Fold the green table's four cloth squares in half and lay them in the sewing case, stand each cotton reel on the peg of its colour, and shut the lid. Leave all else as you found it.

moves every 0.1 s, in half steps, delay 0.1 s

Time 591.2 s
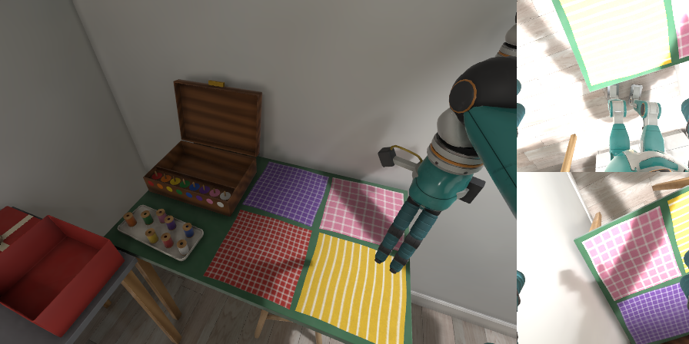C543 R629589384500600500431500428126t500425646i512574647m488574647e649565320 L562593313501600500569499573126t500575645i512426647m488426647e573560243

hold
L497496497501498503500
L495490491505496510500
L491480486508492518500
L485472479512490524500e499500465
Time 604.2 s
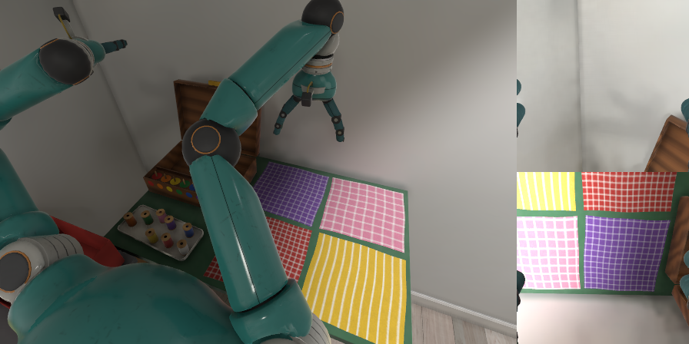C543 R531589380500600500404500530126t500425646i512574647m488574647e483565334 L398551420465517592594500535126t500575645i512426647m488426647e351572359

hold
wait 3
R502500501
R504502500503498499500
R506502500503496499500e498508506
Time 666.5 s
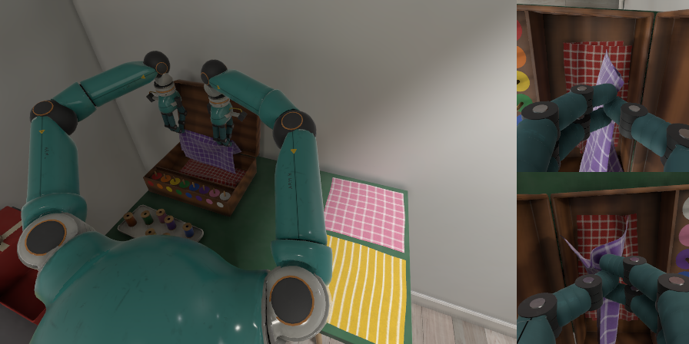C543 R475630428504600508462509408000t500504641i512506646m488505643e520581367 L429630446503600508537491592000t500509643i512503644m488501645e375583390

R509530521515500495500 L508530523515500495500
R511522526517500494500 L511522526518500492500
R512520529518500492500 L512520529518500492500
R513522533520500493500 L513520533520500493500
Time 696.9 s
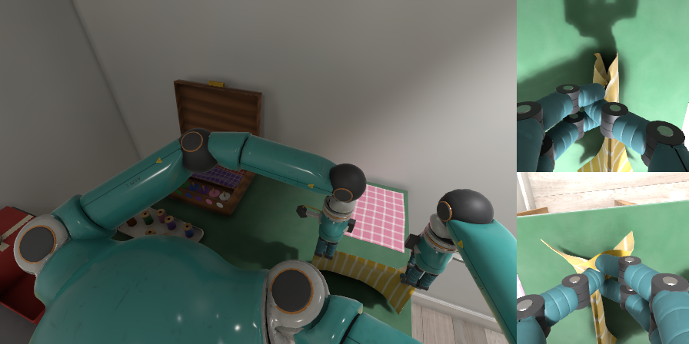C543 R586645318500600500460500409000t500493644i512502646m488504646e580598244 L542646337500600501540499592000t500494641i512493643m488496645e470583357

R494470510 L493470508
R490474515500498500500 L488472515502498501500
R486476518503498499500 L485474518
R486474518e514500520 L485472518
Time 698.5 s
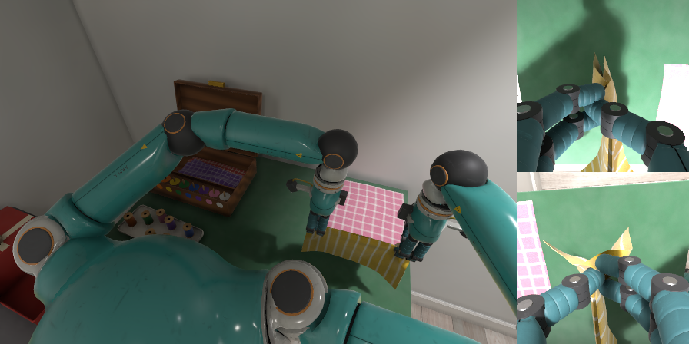C543 R581631326501600502462502407000t500493644i512502646m488504646e586595254 L536631344500600502538498593000t500494641i512493643m488496645e464575361

hold
hold
hold
R489498511 L487496510
R479494522 L476492523
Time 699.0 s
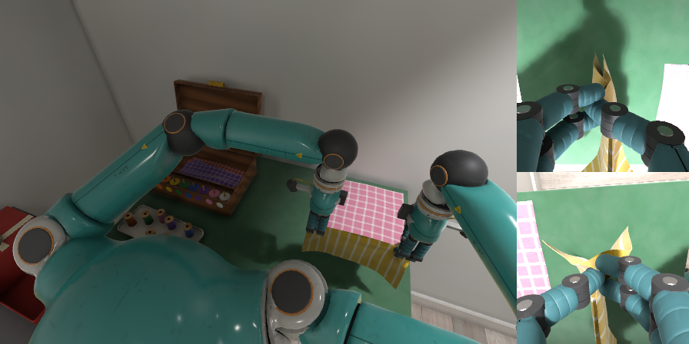C543 R581631326501600502462502407000t500493644i512502646m488504646e586595254 L536631344500600502538498593000t500494641i512493643m488496645e464575361

R463490535 L462488537
R453486544 L453486544
R449484547 L449484549
R449484549 L449484549498500499500
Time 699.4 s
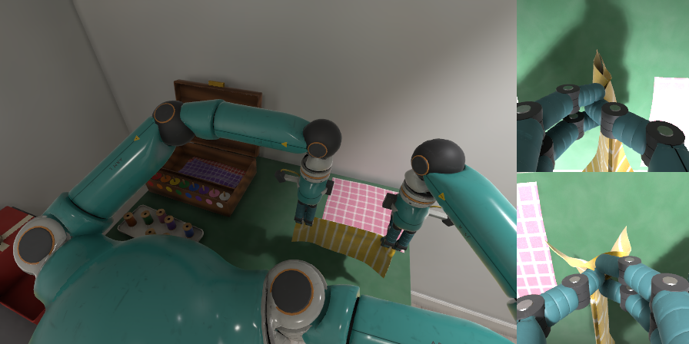C543 R573629333501600502462502407000t500493644i512502646m488504646e589593263 L529629351500600502538498593000t500494641i512493643m488496645e456573368

R451486549 L449486549
R451486548 L449486549
R449486547 L449484547
R449486547500500500500 L449484547
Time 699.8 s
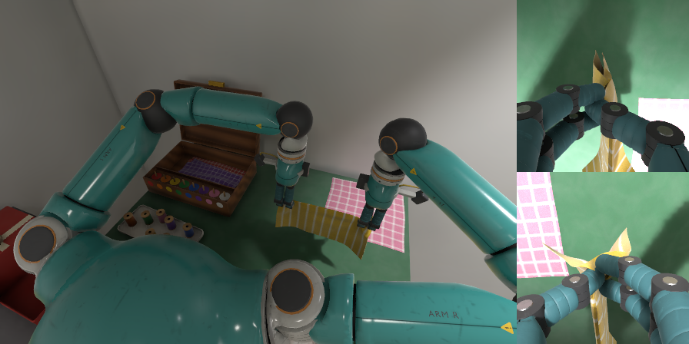C543 R561626345501600502462502407000t500493644i512502646m488504646e593589283 L516626363501600501538498593000t500494641i512493643m488496645e442571379

R449486547 L449484547
R449484547 L449484549
R449484547 L451484549500498500500
R449486547500500500500e485484576 L451484548
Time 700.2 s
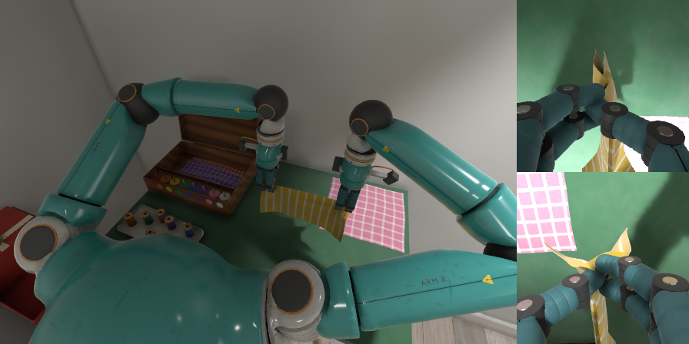C543 R552623354501600501462502407000t500493644i512502646m488504646e593587296 L507623372501600501538498593000t500494641i512493643m488496645e433570383

R449490547e480482574 L448488546
R448494546e477484570 L445492547
R448498546 L447498548
R448500546500500500500 L447500548
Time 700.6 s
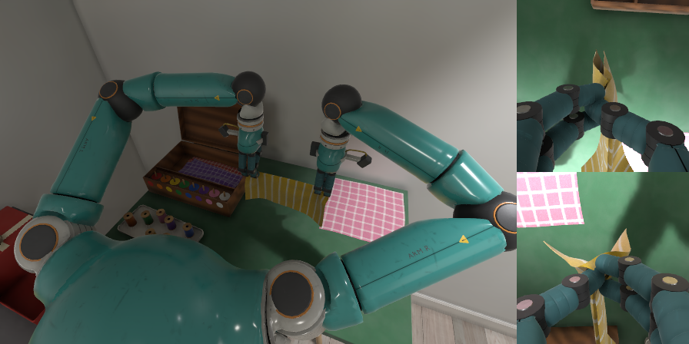C543 R541620364501600501462501407000t500493644i512502646m488504646e590584313 L495620382501600501537498593000t500494641i512493643m488496645e421570388

R448500546 L446500545
R446500545 L446498545
R446500545 L446498545e448504506
R446500545 L446500545e449504504
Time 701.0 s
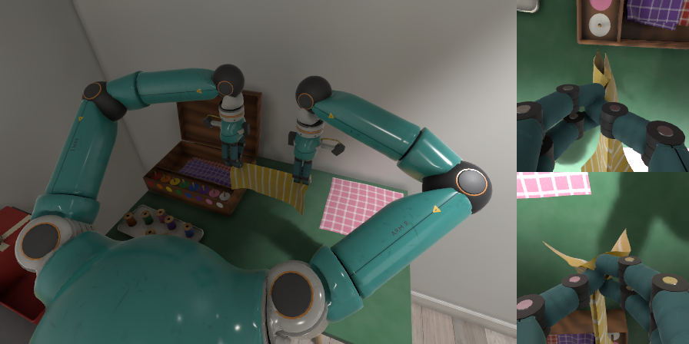C543 R529620375501600501462501407000t500493644i512502646m488504646e583582328 L484620392501600501537498593000t500494641i512493643m488496645e410573391

R446500545 L445500547e451508504
R446500545 L445500547497500501500e454510503
R445500547500500500500 L445500547
R448500546 L445500547
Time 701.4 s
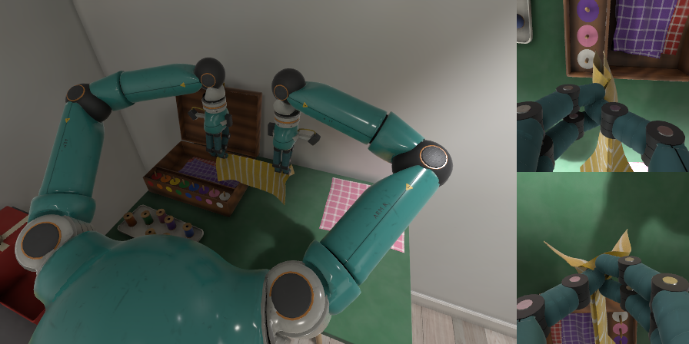C543 R517620385501600501462501407000t500493644i512502646m488504646e574581341 L472620402501600501537499593000t500494641i512493643m488496645e399574392

R448500546 L448498546
R446500545 L446498545
R446500545499500502500 L446500545
R446500545 L445500547
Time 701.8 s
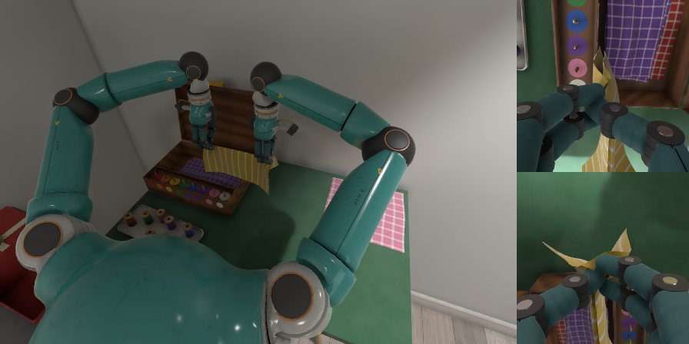C543 R506620395501600500462501407000t500493644i512502646m488504646e562580351 L460620413501600500537500593000t500494641i512493643m488496645e390576392

R448500546 L448500546
R446500545 L448498546500500500500
R446500545 L446500545
R446500545 L445500547
